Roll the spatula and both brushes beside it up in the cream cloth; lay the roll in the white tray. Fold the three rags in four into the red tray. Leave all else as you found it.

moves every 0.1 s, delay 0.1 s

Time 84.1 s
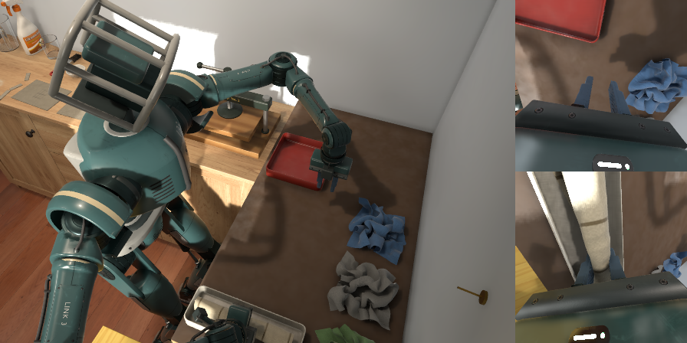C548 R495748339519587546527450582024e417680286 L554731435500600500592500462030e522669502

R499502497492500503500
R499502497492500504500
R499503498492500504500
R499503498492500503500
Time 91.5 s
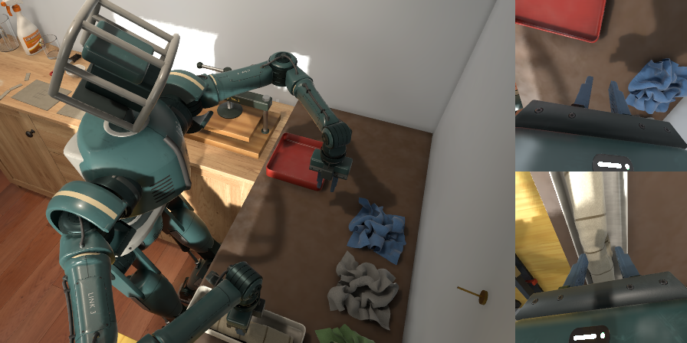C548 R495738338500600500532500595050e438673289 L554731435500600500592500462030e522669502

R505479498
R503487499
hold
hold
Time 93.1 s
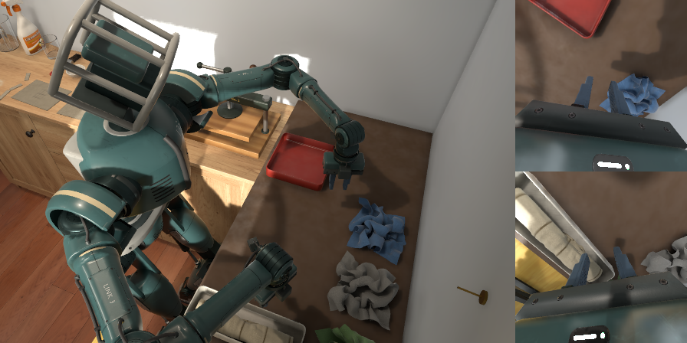C548 R514730352504599514579489560044e453672297 L565731435502600498600498501030e523670499

R519499517503516500500 L509500500499489500500e501498497
R520499517503517500500 L510500500499489500500e502497495
R520499517504517500497 L509501500500489499500
R520500517504517500500 L508501501500488499500
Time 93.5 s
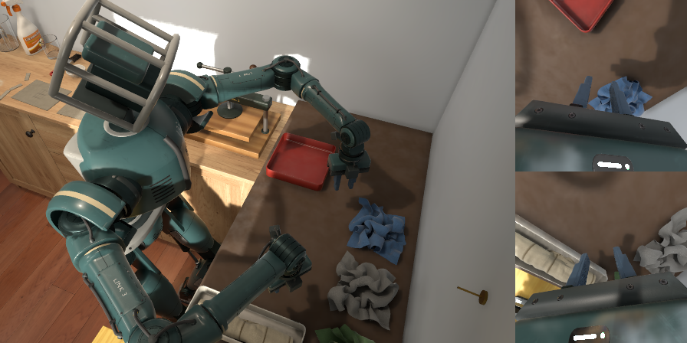C548 R522729359507598517591487540044e460671301 L568731435502600498599498516033e524669497

R520499518504517500500 L508501500499488500500
R520500518504517500500 L509501500499489500500
R520501518504517500500 L508502500499489499500
R521501517504517500500 L507502500499488499500
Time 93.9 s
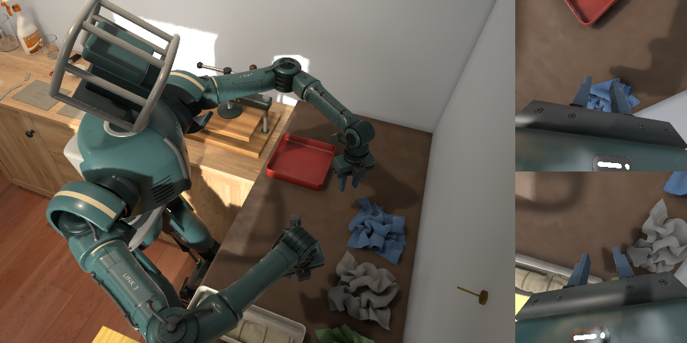C548 R531729366511597521598486515041e467672307 L572732435503600497594498533033e524670496

R521501518504517499497 L508502500499488500503
R521501518504517499500 L508501500499488500500
R520501518504517500500 L507502500500488499500
R520502517504517500500 L507502500500489499500
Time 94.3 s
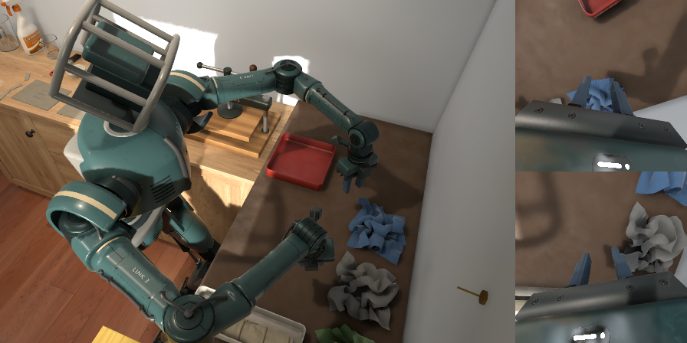C548 R540730374517596523598486488038e473674314 L575732435504600497587498550036e525671494

R520503517504517500497 L507502500499489500500
R519503516504517500500 L506502500499488500500
R519503516504517500500 L506503500499488499500
R520504516504517500500 L506503500499489499500
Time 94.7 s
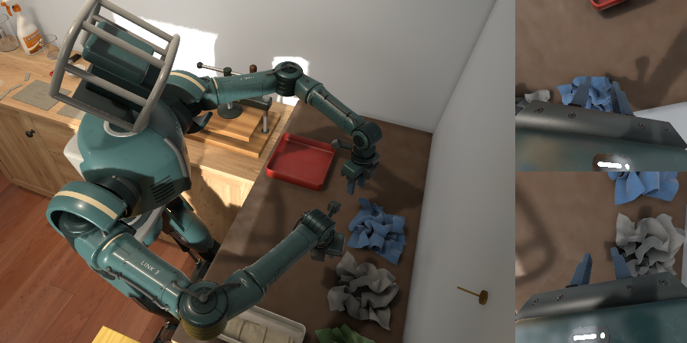C548 R550731382523594524590488459035e478675321 L578734435506600496575498566036e525672493

R519505516504517500500 L505502500500489500500
R518504515504517499500 L505502499500488500500
R518504514504517499497 L505503499499488500500e502499496
R517505514504517500500 L505503500499489499500e502498496
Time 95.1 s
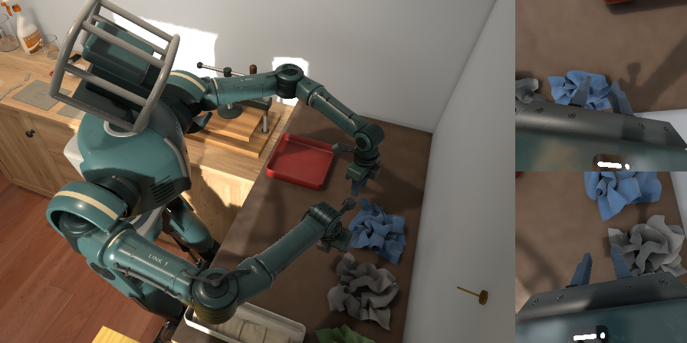C548 R558733388530593523577491437032e482677329 L581735435506600496562499578036e526672491

R516506513503517500496 L505503500499489499503
R516507513503517500500 L505503499499489499500
R516507512504517500500 L504503499499489500500
R515507511504516500500 L504503500500489500500
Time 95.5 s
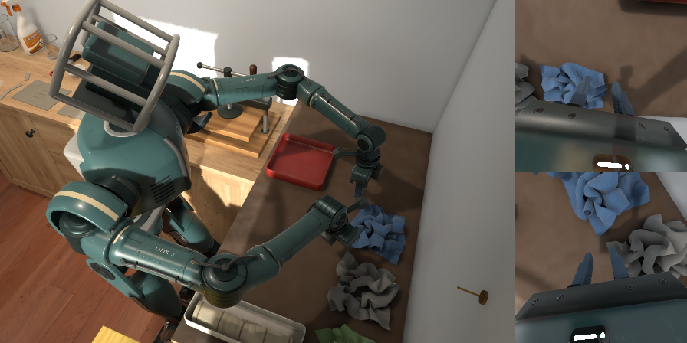C548 R565736393535592520558495419031e485678337 L583736435507600496548500588039e526672490

R514507510504516500500 L503504500500489500500
R513508509504516500500 L503504499499489499500
R513509509503515500496 L504504499499490499500
R516513511502509499500 L504505499500494500500
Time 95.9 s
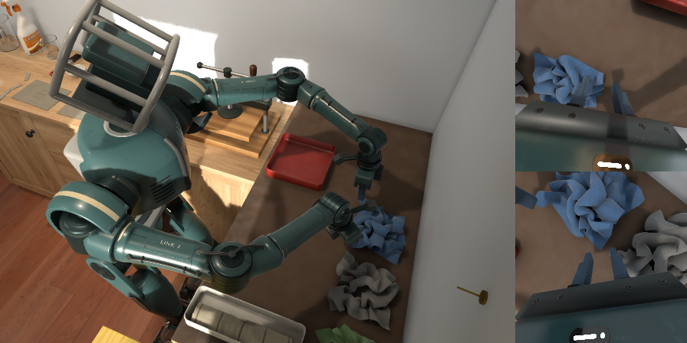C548 R570740397538591517540500408030e488681345 L584738435508600497535500594039e526673489

R518517511 L504507499
R512512507 L503505499
hold
hold
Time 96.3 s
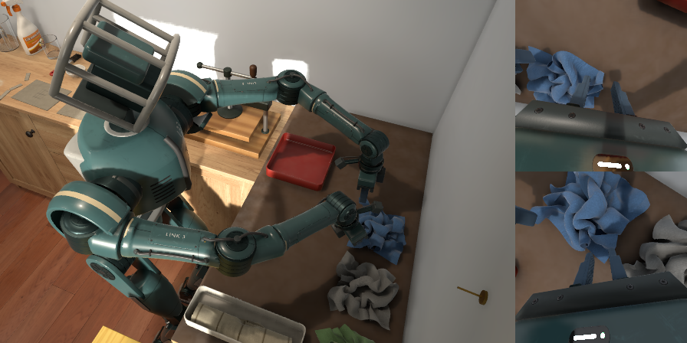C548 R575744400539591516538500407027e489684354 L585740434508600497534500594039e527674487

R500500499
hold
hold
hold
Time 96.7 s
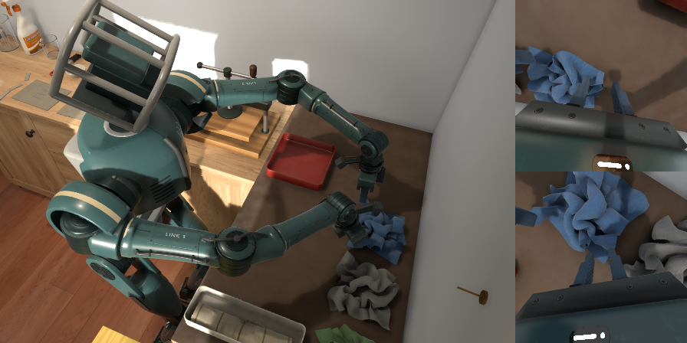C548 R575744400539590516538500407027e489684354 L585739434508600497534500594039e527674487

hold
hold
hold
hold
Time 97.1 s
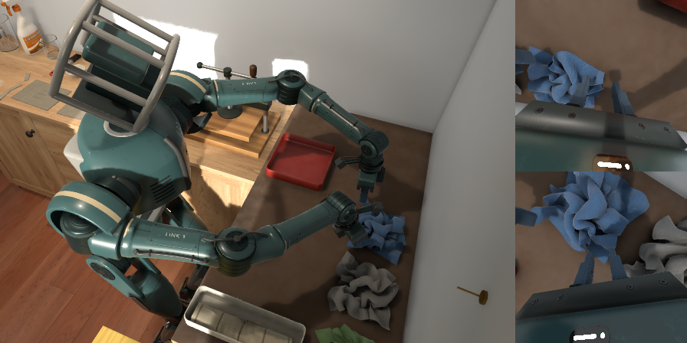C548 R575744400539590516538500407027e489684354 L585739434508600497534500594039e527674487

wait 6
R499504500500501500500 L500504501500498500500
R498507500500502500500 L501508501500496500500
R498508500500502500500 L501510501500496500500
R499507500500502500500 L500509500500496500500
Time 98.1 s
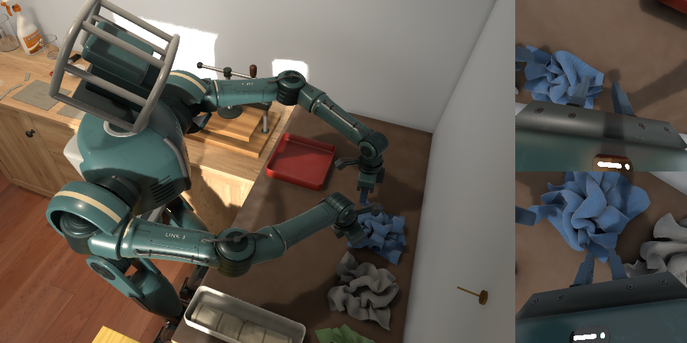C548 R574746400540591515536500407027e489685354 L585742435508600498530500595039e527676486

R499507500500503500500 L500509500500496500500
R500507500500503500500 L501510500500496500500
R501507500500502500500 L501510501500495500500
R502507500500502500500 L500509500500495500497
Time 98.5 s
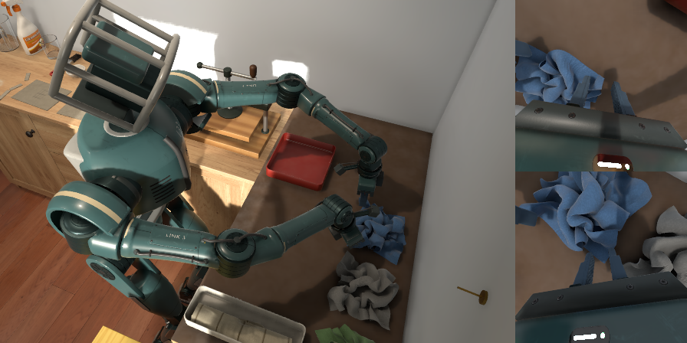C548 R574749400540590514532500405027e488686355 L585746435508600498524500597039e527678486

R502507501500503500500 L500509500500495500500
R503507501500503500500 L500510500500495499500
R505506502500503500500 L500509500500495499500
R506505502500503500500 L500508500500496500500e500500498
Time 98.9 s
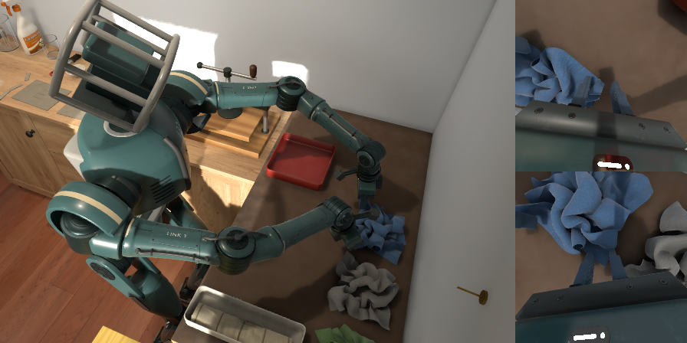C548 R575752400541591512529500404027e488688359 L585750435509600499517500599036e527680485

R504503502500502500500 L500505500500497500500
R501502500500501500497
R500502500500500500496
hold
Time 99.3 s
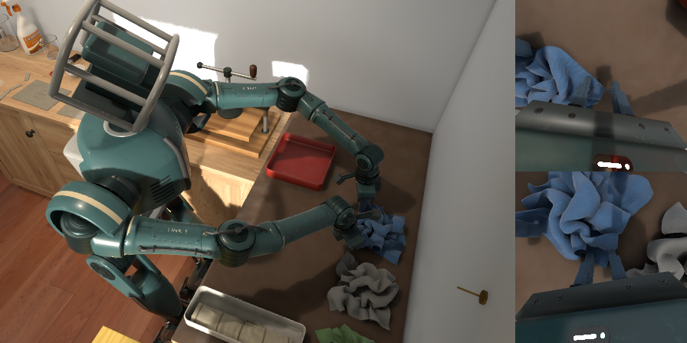C548 R577753401541590511526500403023e488688362 L585752435509600499513500599036e527679485

R500502500500500500503
hold
hold
hold
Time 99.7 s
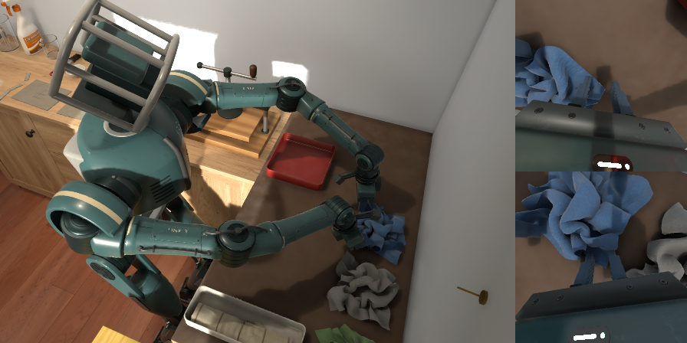C548 R577753401541590511526500403026e488688362 L585752435509600499513500599036e527679485

R500502500500500501494 L501501500500500500494
hold
hold
hold
R499502500500500500497 L500500500500500500495
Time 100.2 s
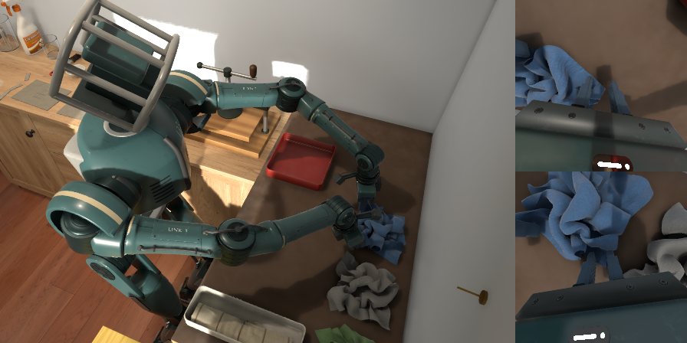C548 R577753401541591511526500403020e488688363 L586752435509600499513500599030e527680484

hold
hold
hold
R499503499500499500497 L500501500500500500494
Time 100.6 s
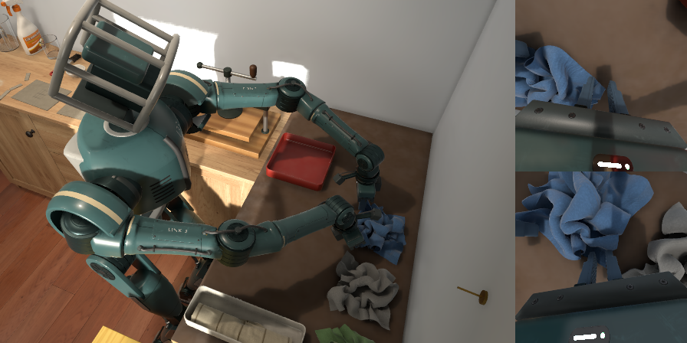C548 R577753401541591511526500403015e488688362 L586752435509600499513500599021e527679485

hold
hold
hold
R500503499500500501496 L500500500500500501491
